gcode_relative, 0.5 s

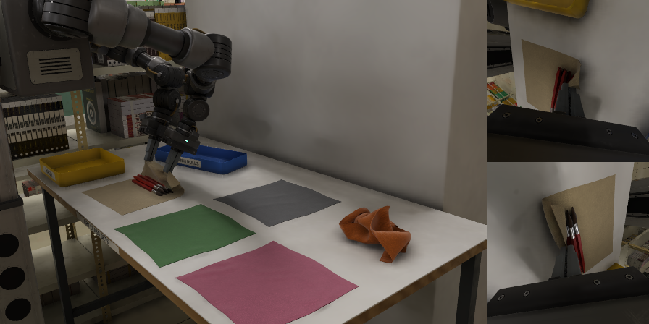R 386 -24 64, -49 12 -87, -87 -3 49, 2. L 387 109 73, -48 -13 -87, 87 2 -49, 2. Base. Camera -282 -1322 514, 57 77 -29, 80 -60 -4

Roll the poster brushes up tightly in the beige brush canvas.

T1 G91 G1 X-14.9 Y-1.8 Z15.2 A0.7 B-13.4 C2.4 S2.9
T2 G91 G1 X-24.5 Y-0.1 Z6.6 A-0.7 B-13.4 C3.2 S2.9
